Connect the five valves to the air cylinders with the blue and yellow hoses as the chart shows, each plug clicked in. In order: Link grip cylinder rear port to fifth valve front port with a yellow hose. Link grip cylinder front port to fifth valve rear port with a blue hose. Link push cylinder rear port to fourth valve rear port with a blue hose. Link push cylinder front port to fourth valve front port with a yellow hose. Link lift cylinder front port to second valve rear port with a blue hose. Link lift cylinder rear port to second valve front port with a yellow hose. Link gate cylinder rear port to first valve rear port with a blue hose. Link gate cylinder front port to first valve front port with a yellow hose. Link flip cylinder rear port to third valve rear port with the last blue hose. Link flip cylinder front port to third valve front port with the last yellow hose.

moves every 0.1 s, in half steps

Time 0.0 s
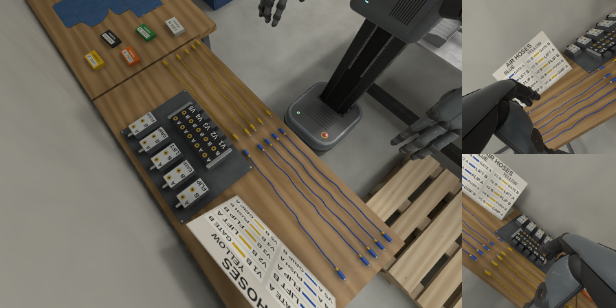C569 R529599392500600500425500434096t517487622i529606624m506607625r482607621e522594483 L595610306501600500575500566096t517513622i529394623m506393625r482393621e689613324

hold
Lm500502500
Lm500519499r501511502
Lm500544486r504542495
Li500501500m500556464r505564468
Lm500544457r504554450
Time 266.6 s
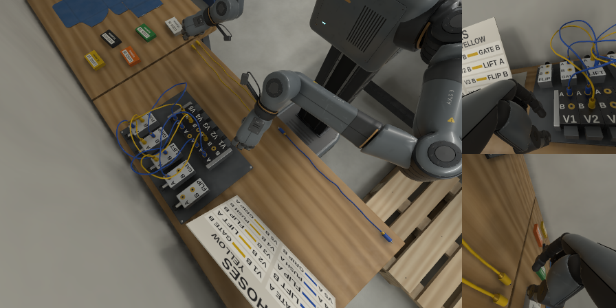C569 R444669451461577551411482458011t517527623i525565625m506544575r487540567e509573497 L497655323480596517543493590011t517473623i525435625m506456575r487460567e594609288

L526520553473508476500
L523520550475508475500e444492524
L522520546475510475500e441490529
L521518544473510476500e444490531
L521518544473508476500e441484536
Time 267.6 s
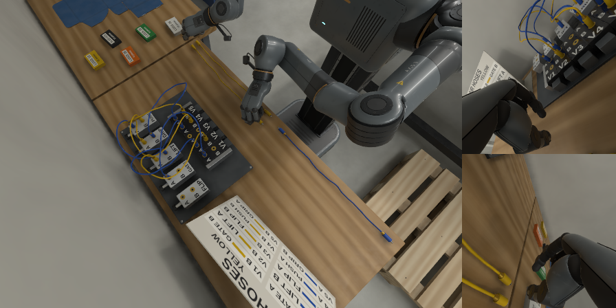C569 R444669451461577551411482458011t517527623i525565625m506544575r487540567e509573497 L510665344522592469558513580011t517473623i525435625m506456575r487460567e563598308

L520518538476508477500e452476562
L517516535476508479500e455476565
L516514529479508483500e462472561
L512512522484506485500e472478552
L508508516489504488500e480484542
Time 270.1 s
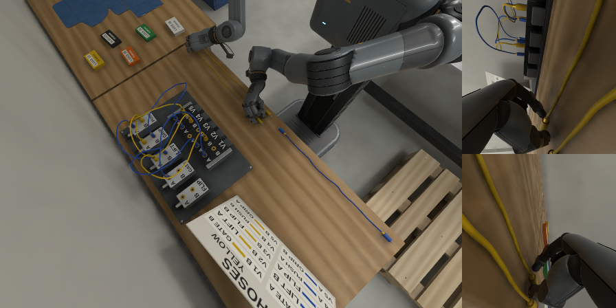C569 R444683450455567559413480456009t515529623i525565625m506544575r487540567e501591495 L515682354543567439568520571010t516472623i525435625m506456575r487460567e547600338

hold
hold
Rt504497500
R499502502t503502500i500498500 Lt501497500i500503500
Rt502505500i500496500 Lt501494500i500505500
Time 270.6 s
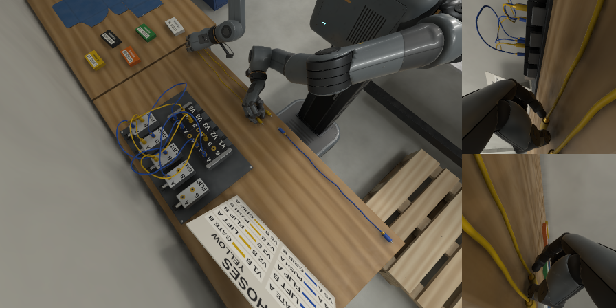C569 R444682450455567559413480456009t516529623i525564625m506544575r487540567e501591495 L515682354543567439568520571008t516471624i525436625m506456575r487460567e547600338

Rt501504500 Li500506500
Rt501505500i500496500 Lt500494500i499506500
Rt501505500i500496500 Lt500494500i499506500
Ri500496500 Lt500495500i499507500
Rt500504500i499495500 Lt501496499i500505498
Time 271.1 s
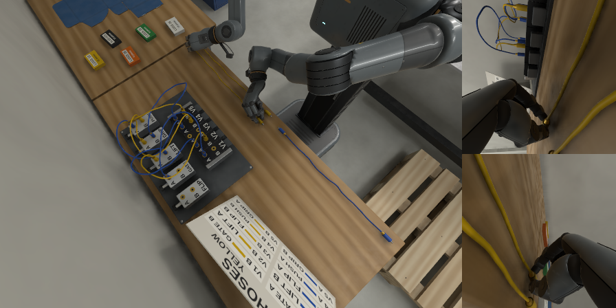C569 R444682450454567559413479456001t517535624i525560625m506544575r487540567e501591495 L515682354543567439568521570000t516465625i524441627m506456575r487460567e547600338

Rt500501500i500498500 Lt501493497i499508496m500500498r500500498
Rt501504498i500495498m500500499r500500499 Lt502489495i499512494m500500497r500500497
Rt501508497i499491496m500500497r500500497 Lt502489496
R500500502t501510497i499489496 L500498500m500500497r500500497
R500482502m500500497r500500497 L500482500m500500497r500500497e497476505
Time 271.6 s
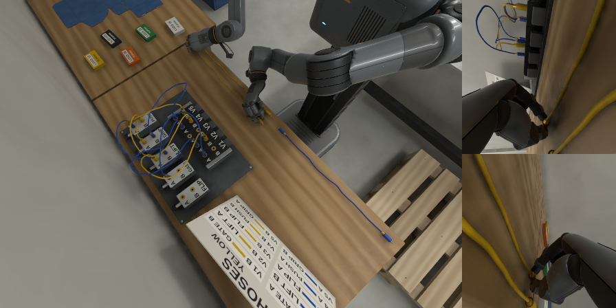C569 R444682450455567559413480456000t516536623i524558625m506544572r487540564e501591495 L515682353543567439568520571000t516464623i524442625m506456571r487460563e547600338

R502460500t502509497m500500497r500500497 L500460498t503491498i499510497m500500497e495450505
R503438489500496500500t503506499i500494498m500500497r500500497 L500440492498504500500t503494499i500507498m500500497r500500497e500428500
R510432475498490500500t503503499i500497499m500500497r500500497 L499432480499510502500t503495499i500505499m500500497e508426482
R518444448497478503500m500500497 L493444456499520504500r500499498
R525466428495468505500r500501498 L489466439498528507500
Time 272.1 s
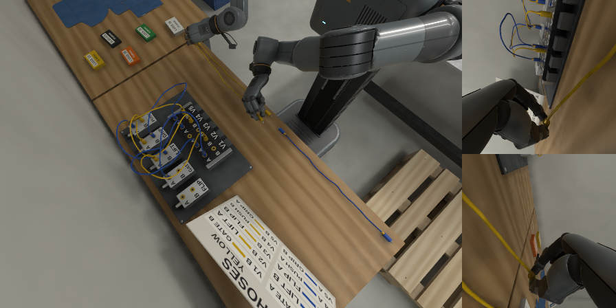C569 R446668442447567552419478446000t517535623i525559625m506544568r487540560e505581497 L514668347534567435575523563000t517465624i524442625m506456567r487459559e549583335

R527484419493464506500t501505499 L487482431498532509500i499507497r500499500
R525494419493464504500i500494498m500500499r500501499 L486490429498532509500t501493498i499508497
R525498419493464504500t501507498m500500498r500501499 L489496431498532509500t501492498i499509497m500500499r500499499
R526500417493462504500t501508498i499492497r500501498 L489498431496534509500t501490497i499509497m500499498r500499498e529460466
R524500416493462504500t501509497m500501498 L488502429498534509500t502489497i499510497e529462470
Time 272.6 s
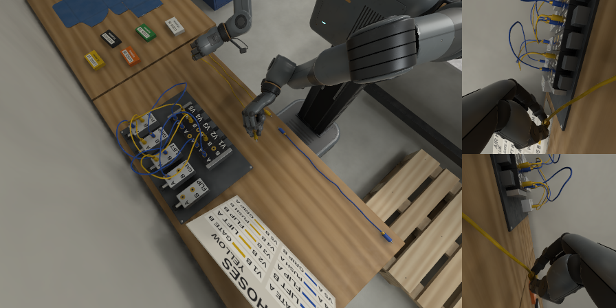C569 R453666419431567527442471424000t516536623i525558625m506544565r487542558e503584496 L510666328508567427588530537000t516464624i524443625m506455565r487458558e556571323

R517504413493464504500i499490496m500501498r500501498 L486504429498532507500i499511496m500499498r500499498
R506510410493464504500t502509497 L485510432498532507500t503489497e531486459
R493516409493468504500 L484518438498528509500e533512444
R469526419494480501500t503510497 L483532459500518506500m500500499e524540447
R448534433498490500500 L484542479500508502500e511554462
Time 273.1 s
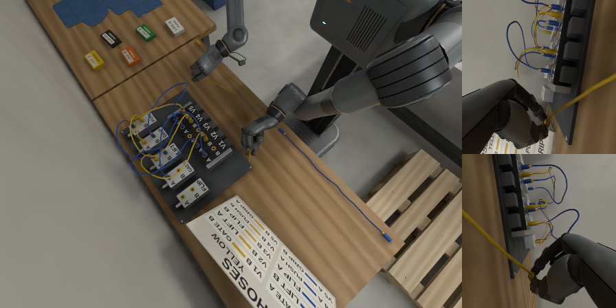C569 R450671395425566505464465414000t516536623i524558624m506545564r486543557e497597491 L505671313488567426592535516000t516464624i524443625m506455564r486457557e563571312

R447540454 L488546493t503491497i499509496e502560475
R460542471 L492542500i499508497e504560476
R478536485 L497532503t503495498i499505498m500501501e504548483
R490526492t502507498i499493498 L502522500t502496499i499504499r500501501e507534486
R497514497t501502499i500498499 L502512500t501499500i500502500m500500501r500500501
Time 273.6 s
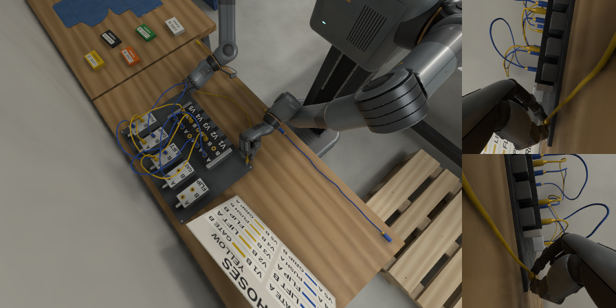C569 R442680389425566504465465413000t516536623i524558625m506545564r486543557e492608485 L504680313488567426593534516000t516465624i524442625m506456564r486457557e564585307

Rt500499500i500501500 Lt499500500i500500499m500499499r500499500
Rt500499500i500501500 Lt499501500i500499500m500499499r500499499
Rt500498500i500502500 Lt499501500i500498500
Rt500498500i500502500 Lt500502500i500498500
Rt500496500i500504500 Lt501505500i501495500m500501502r500501502
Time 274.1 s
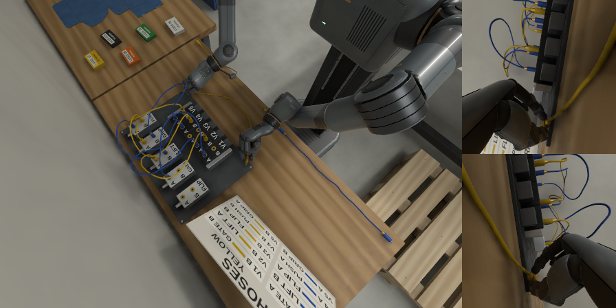C569 R442680389425566504465465413003t515533623i525561625m506545564r486543557e492609484 L504680313487567426593535515003t515467624i525440625m506455563r486457556e565586307

Rt500496500i500503500m500499504r500499503 Lt501505500m500501506r500501505
Rt501496500m500499507r500498506 Lm500502507
Ri500501500m500498507r500497507 Lt501502500m500501507r500501505
Rm500500506r500499506 Lm500500506r500501505
Ri500501500m500500505r500499504 Lr500501504
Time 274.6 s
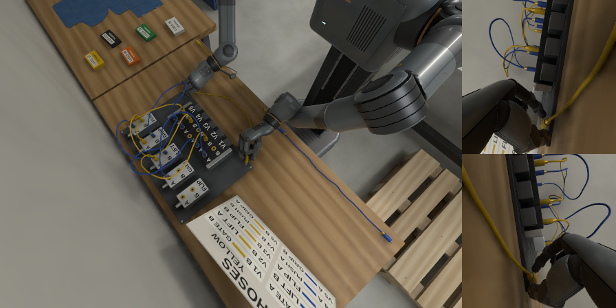C569 R442680389425566504465465413008t516529623i525563625m506543572r487540564e492609484 L504680313487567426593535515009t517471624i525436625m506456573r487459564e565586307

Rr500500503 Lr500501504
Lm500500501r500501502
Lm500500501
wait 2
R500504500500498500500 L500502500496506501500
R500506502500494500500 L502504500494512501500e506510492
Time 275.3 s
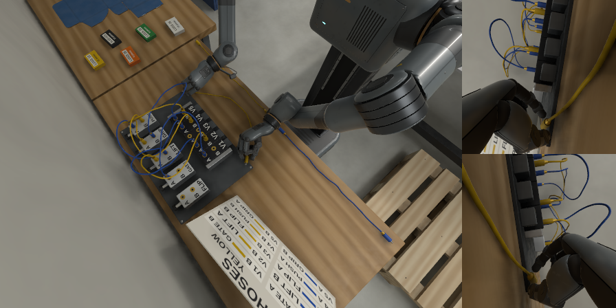C569 R442680389425566504465465413008t516529623i525564625m506544575r487540566e492609484 L504680313486566426593535514009t517472624i525436625m506456575r487460567e565586307

R500506502500494500500 L502506500494512501500e513514484
R500504502500496500500 L502504500496510501500
L500502500
hold
hold
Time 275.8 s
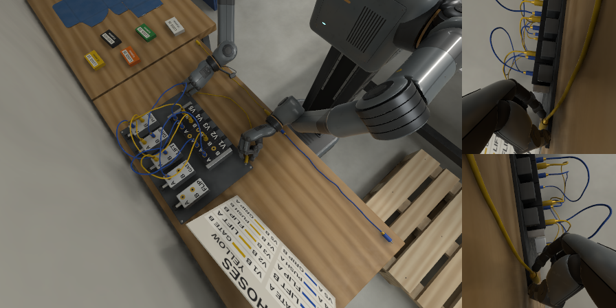C569 R442681389425566501468465412008t516529623i525564625m506544575r487540566e493608485 L504681313480563425593536506009t517472624i525436625m506456575r487460567e566588305

Rt501501500i500498500 Lt500497500i500504500
Rt501504500i500496500 Lt500494500i499506500
Li499506500
Ri500496500 Lt500495500i499507500
R500500500t500503500i500495500 Li500504500
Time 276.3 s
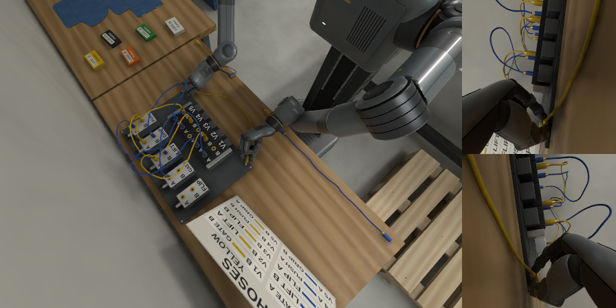C569 R442681389425566501468465412003t517532623i525561625m506544575r487540566e493608485 L504681313480564425593536506002t517467624i525441626m506456575r487460567e566588305

Lt501492498i499509497m500500499r500500499
Rt499503501i499494500 Lt502485494i499516492m500500497r500500497
Rt500502499i500495498 Lt503478491i498521489
Rt501510497i499488495m500500498r500500498 Lm500500497r500500497
Rt503518493i499481491m500500497r500500497 Lm500500497r500500497
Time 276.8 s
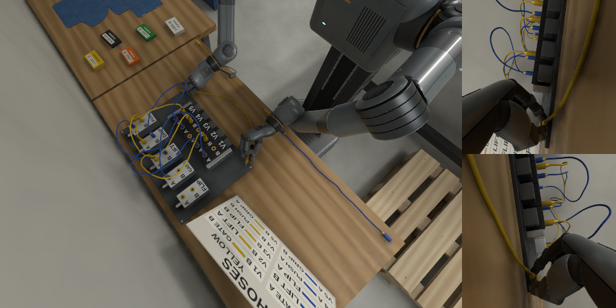C569 R442681389425566501468465412001t516534623i524558625m506544574r487540566e493608485 L504681313480564425593536506000t514464623i524444625m506456572r487460564e566588305

R500498502t503519493i498480491 L500498500t506480493i498520491m500500497e505504495
R503484503t503519493i498480491m500500497r500500497 L500484498t507480493m500500497r500500497e516502483
R510466508t504515495i499483493m500500497r500500497 L501468498e529500474
R520454515495504495500t504509497i499489496m500500497 L504458499507496502500i498521490m500500497r500500497e537496468
R531454525489508488500t504507498i499491497m500500497r500500497 L508456498514492507500e545496464
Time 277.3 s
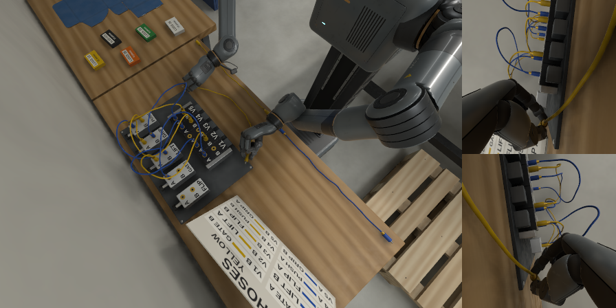C569 R445675391426567501466464413000t515535623i524557625m506544569r487540561e494603488 L504676313481565426593536508000t514464623i524443625m506456568r487460560e571587300

R539462531483512482500t504507498m500500497 L509458496521488511500e544494468
R540474535480516478500t503509497i499490496m500500497r500501497 L509468496528486512500t508481493m500500497r500499498
R528478528480518476500t503511497i499488495m500500497 L504472499530486513500
R513482519480518476500t503513496i499486494m500500497r500501498 L500476500530484513500
R494480508478516477500t503512497i499488496m500501498r500501498 L494476501528484513500m500499499r500498499
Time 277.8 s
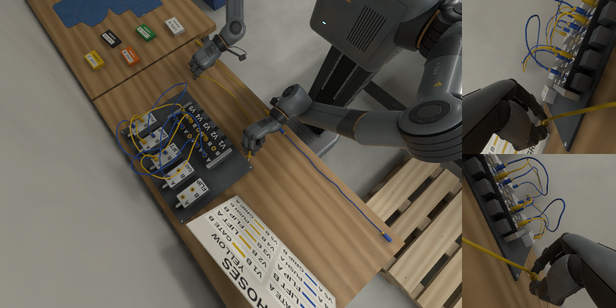C569 R453668399440580497447458426000t516534623i524557625m506544565r487541558e499591494 L505668314481579442586542529000t514464623i524443625m506456564r487459557e582586293

R475478498478516477500t503508498i499492497m500501498 L489478505528486513500e516492492
R458476490480518476500r500501499 L484480508530486513500
R448476482480518476500 L480480509530486511500
R443476477480516476500i499491497r500501500 L477480508530484511500t507486496i498516494
R441474472478516477500t502509497i499490496 L477480508528484513500t507492498i499511496
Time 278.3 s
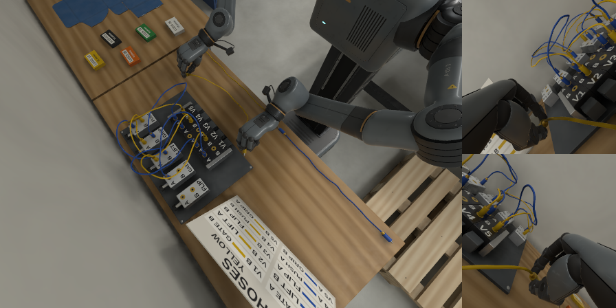C569 R443662395459590488428460444000t517534623i524558625m506545563r486543556e499588493 L501662316478590462576540552000t515464623i524443625m506455563r486457556e586586291

R447470470478518477500t503512496i499488495 L479482507528486513500
R455464470480518476500t503514495i499486494 L483484504530486513500e511502495
R471456466480516476500t504516495i499484494e485490481 L489486499530486513500t503490497i499511496
R486450462478516479500t504518494i499482493e488488485 L495488495530484513500
R502440460478516479500t504519493i498480491 L500492494530484513500
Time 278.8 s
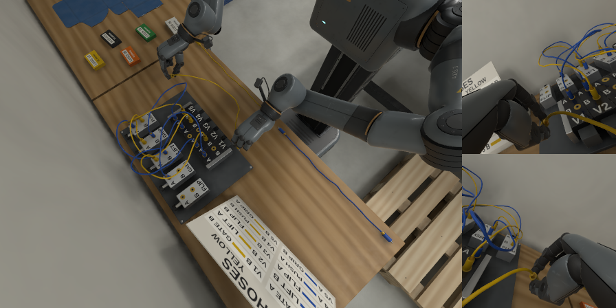C569 R433652386476594474412468464000t516535623i524557625m506545563r486543556e495588488 L496659318471594484563531571001t518466624i524443625m506455563r486457556e590587289

R518436458480516478500t504516494i499483492 L504494491530486513500t502488497i499512496
R532430455480516478500t504510497i499489496 L507494486530486513500i499512495
R542432452480516478500t504508498i499492497 L512496482530484513500t502488496
R545442451480516478500 L514494482530484513500t503487496i499513495
R545458451480516478500t503509497i499490496 L514492482530486513500e541500492
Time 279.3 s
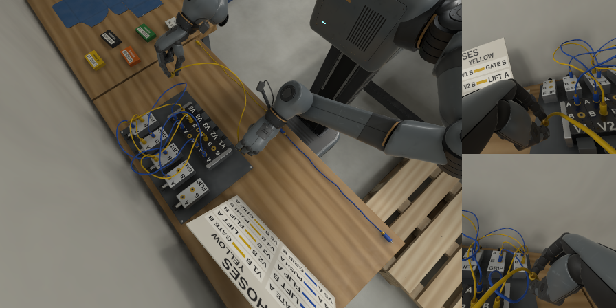C569 R442635373491591459403483483000t517534623i524557625m506545563r486543556e493585485 L498657315460591506548516586000t517466624i524443625m506455563r486457556e600590285

R546484453480516476500t503510497 L514490482528486513500
R548508455480518476500 L516486482528484513500t503486495i499514494
R549534457480518476500t503512496i499488495 L516482482530484513500
R549552457478516477500t502509498i499491497 L516480482528486512500t503485495i499515494
R544560462480514478500t502510497e481546476 L516480482525488510500
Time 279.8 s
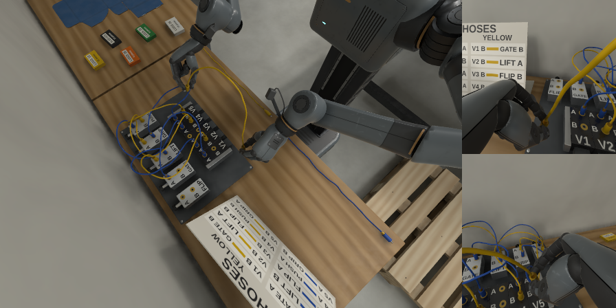C569 R456639360503582443400503500000t517534623i524557625m506545563r486543556e488594479 L502653311447582522535496594000t517466623i524443625m506455563r486457556e612590283

R539558467483512482500t502509497i499492497e488544478 L513482484523490509500
R531548476486510485500i499491497e491536480 L512486489518492508500t503484495i498516493
R524536481489508488500t503508498e494530485 L508490492512494507500
R514518490e499522494 L505494495507496504500
R505506497498502499500e500506498 Lt504483495i499517493
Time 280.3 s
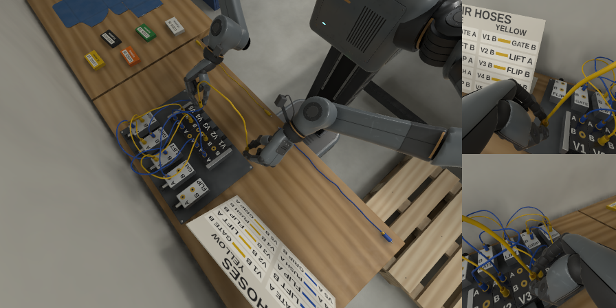C569 R463650354507574434402516507001t517534623i524558625m506545563r486543556e485603474 L504649308440574530529484595000t516465623i524443625m506455563r486457556e620589283

Lt504483494
Li498518492
Lt504482494
hold
hold
